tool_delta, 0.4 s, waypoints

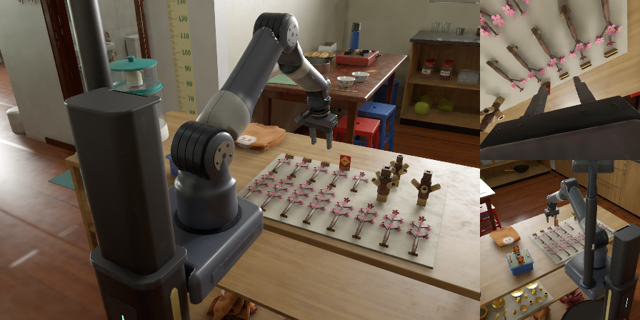R 280 566 1260, 15 97 18, -74 -1 68, 54. Base. Camera 1449, -1 44 90, 100 3 0

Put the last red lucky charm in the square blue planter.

R438432535494496476500 B500500500
